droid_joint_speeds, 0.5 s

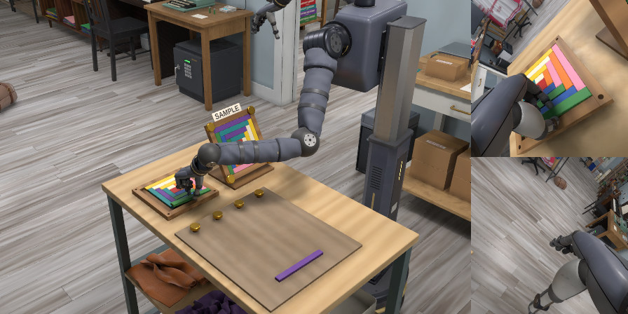R joints 111 11 -86 111 -104 97 -81, 438 54 391, 0 0 -100, 100 0 0, 96, tips 15 -12 123, 21 106 124, 4 106 125, -13 107 122, -28 104 102. L joints -21 36 59 76 68 -75 -67, 256 685 33, 1 8 -100, -99 13 0, 6, tips 14 -32 124, 15 -62 124, 7 -44 67, -10 -41 59, -21 -41 54. Torso joints 778. Base. Camera -774 1639 992, 57 -65 -51, -76 -65 -2

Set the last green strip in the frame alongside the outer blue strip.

[0.00, 0.00, 0.00, 0.00, 0.00, 0.00, 0.00, 0.00, 0.000, 0.000, 0.000, 0.000, 0.000, 0.000, 0.000, 0.000, 0.000, 0.000, 0.000, 0.000, 0.000, 0.000, 0.000, 0.00, 0.00, 0.00, 0.00, 0.00, 0.00, 0.00, 0.87, -0.002, 0.013, 0.001, 0.000, -0.014, 0.002, 0.000, 0.000, 0.000, 0.000, 0.000, 0.000, 0.000, 0.000, 0.000, 0.000, 0.000, 0.000, 0.000]
